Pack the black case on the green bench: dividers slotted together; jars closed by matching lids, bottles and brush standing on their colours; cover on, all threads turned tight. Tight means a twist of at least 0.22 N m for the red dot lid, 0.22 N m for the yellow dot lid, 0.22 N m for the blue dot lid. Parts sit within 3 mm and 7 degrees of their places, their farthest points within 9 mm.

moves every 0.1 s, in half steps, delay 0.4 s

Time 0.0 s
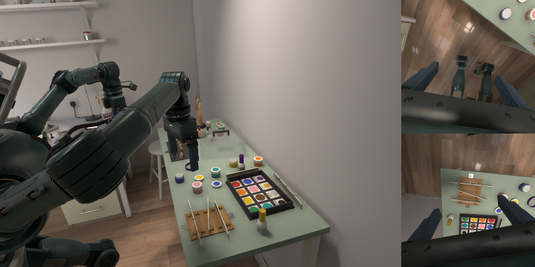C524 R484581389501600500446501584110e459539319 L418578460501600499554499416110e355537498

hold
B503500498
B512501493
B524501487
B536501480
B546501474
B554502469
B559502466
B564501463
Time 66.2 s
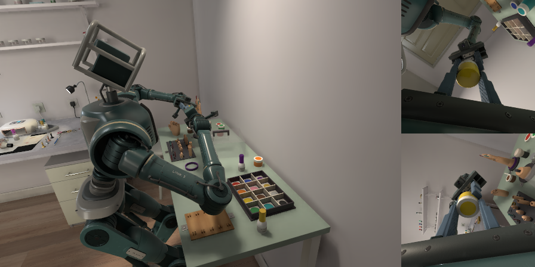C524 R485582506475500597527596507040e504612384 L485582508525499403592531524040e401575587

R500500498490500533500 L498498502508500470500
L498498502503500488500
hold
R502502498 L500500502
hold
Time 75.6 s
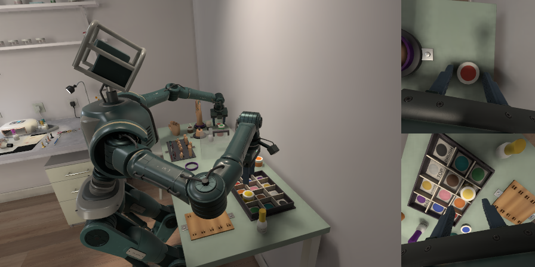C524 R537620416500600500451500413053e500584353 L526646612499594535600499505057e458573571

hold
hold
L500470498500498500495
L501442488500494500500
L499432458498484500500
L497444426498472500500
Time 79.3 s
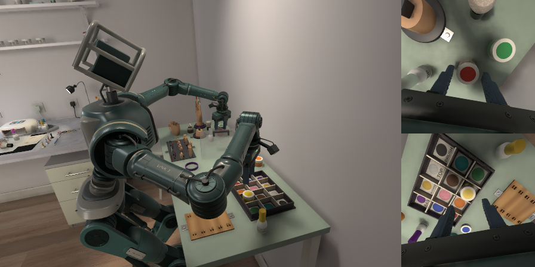C524 R537620416500600500451500413053e500584353 L526640571495600508584500554054e455567572

hold
L498500500500498500483
hold
hold
hold
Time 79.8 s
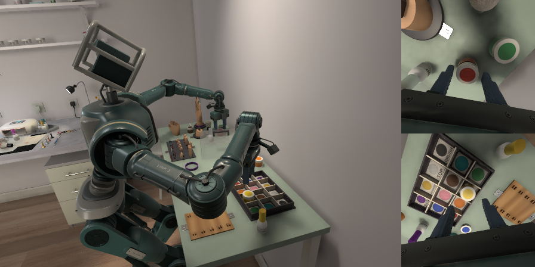C524 R537620416500600500451500413053e500584353 L526640571500600500584500555054e453568574

hold
L500500500500500500495
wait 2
L500506500
L500508500500508500500
L500510500500546500500
L500510500500588500500
L498510500500608500500e502502500
L498510502500614500500
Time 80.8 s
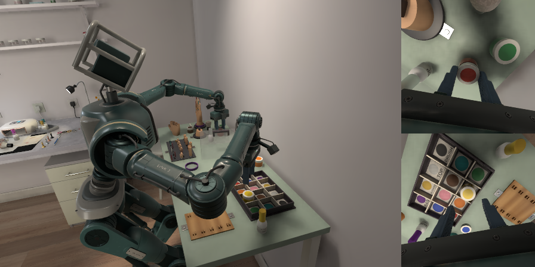C524 R537620416500600500451500413053e500584353 L525640571501600500584500555040e453568574

L498510502500614500500
L500510502500606500500
L500508502500568500500
hold
hold
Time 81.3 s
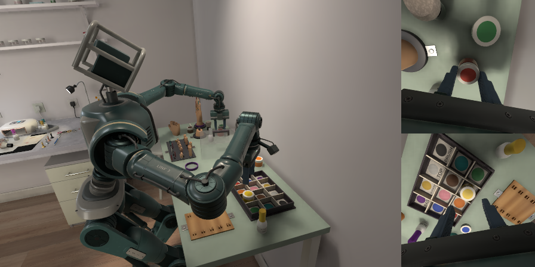C524 R537620416500600500451500413053e500584353 L526640571501600499597499475040e453569574

hold
R501494520508484501503 L498476502
R499488538518464503500 L498442500500498500500
R496482552526450502500 L501412492494486498500
R494478560530444500500 L501408482488470499500
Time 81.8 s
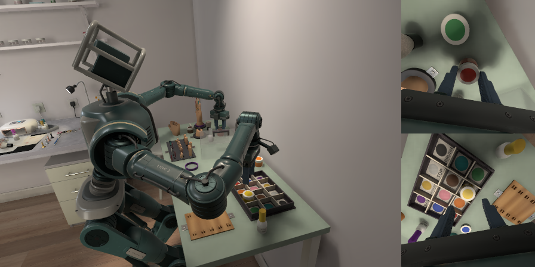C524 R537620416500600500451500413053e500584353 L526640571501600499579499439040e453569575

R494478564532442498500 L504430474480454499500
R496478564534442494500 L504458468474442500500e494484502
R496478564537442491500 L502474466470434504500
R496474562537442487500 L504478466470434506500
R496476562537444483500 L505478464469436508500
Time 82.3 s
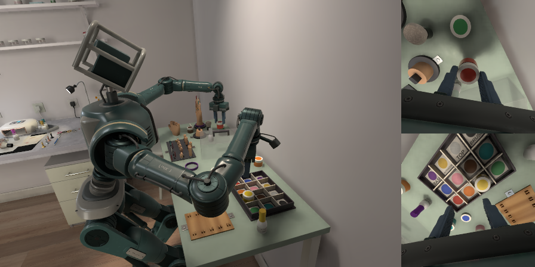C524 R537616428495598519487518403056e502585357 L526622569502600494588495452040e450563575

R496476564539444481500 L505478464467436512500
R496476562538448479500 L503478464467438516500
R498474564540450475500 L503478464467438518500
R496472564540452471500 L502478466466440522500
R496472562542454469500 L504476466464442524500
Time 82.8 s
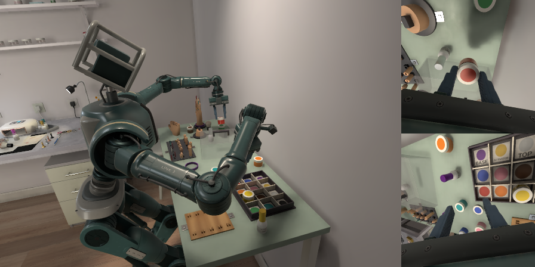C524 R535609445489588546540547421056e504590361 L526615559508595469599495510040e447563577

R496474562542456467500 L505476464464444528500e492500503
R496474562543458465500 L502476466464446532500e490500503
R496472560543462461500 L502476466464448534500e492500503
R498474560543464459500 L502476466461450535500e494502504
R496472560543468457500 L502476466461452537500
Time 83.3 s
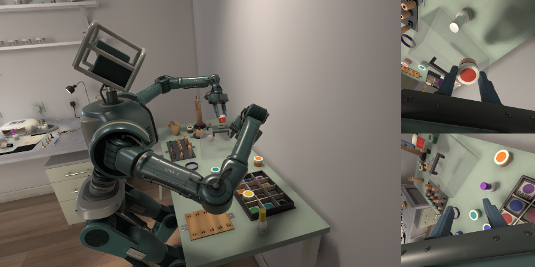C524 R535602462483570569579552467056e506596368 L527609550514583447577524558040e445564578

R496472560543472457500 L504476468461454539500
R496470560545474453500 L502474466461456541500
R496472558545476453500 L502474468461460543500
R496472558545480453500 L502474468459464545500
R498472558546484451500 L504474468459466547500
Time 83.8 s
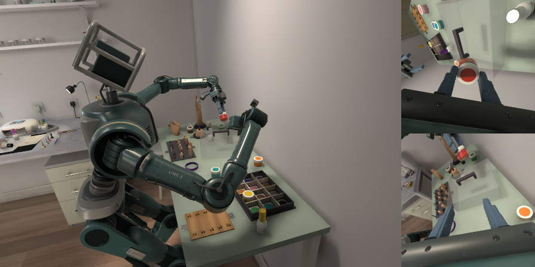C524 R534595478479547586597521513056e506605377 L528602541518567428531566569040e443565579

R498472558546488449500 L502474468458468549500
R496472554544492451500 L502474468458472551500
R497474550539494455500 L502474468458476553500e498502500
R497478540533498462500 L502472470458478553500e500500500
R498488522519500479500 L502472468456482553500e500504500
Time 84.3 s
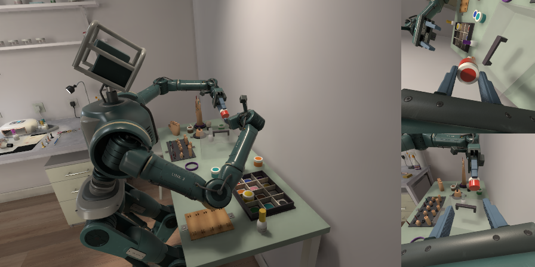C524 R533587494476519595590469529056e505614391 L529595532522545414477588541040e442567580

R500496506507500492500 L502474470456484555500e502506500
L502474470458488557500
L502472472458492555500
L502476474462496549500
L502480478469498540500
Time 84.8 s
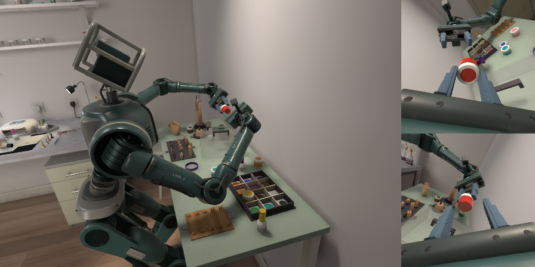C524 R532582503476500597575436518056e502619400 L529588524524521405431572498040e442568580

L501488488482498523500
hold
hold
hold
R494498524
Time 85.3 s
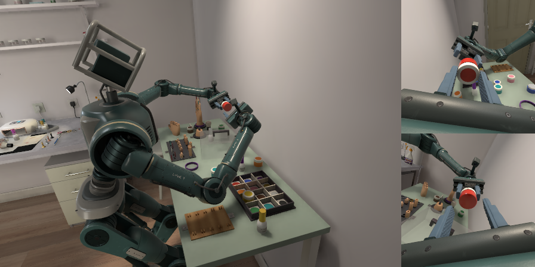C524 R533582503476500597574436518056e502619400 L530582517525500403408531476040e443569580

R489496545
R486498551
R491500537
R496500522
R497500508
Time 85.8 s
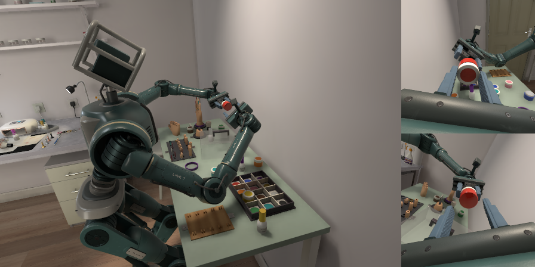C524 R532581507476500597574436519056e503618403 L530582517525499403408530476040e443569580

hold
R500500498502500500483
hold
hold
hold
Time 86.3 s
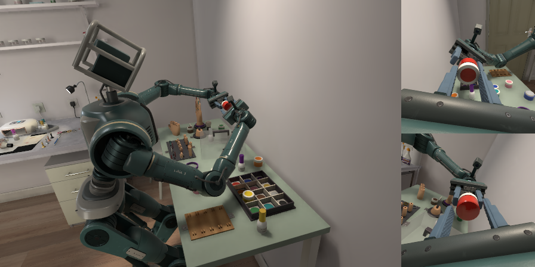C524 R530581514476500597574436519056e503617407 L530582518525499403408530476040e443569580

hold
hold
R500500500489500541500 L500500500509500465500
R500500500478500583500 L500500500519500427500e498514502
R500500500473500600500 L500500500522500411500
R500500500473500600500 L500500500522500411500
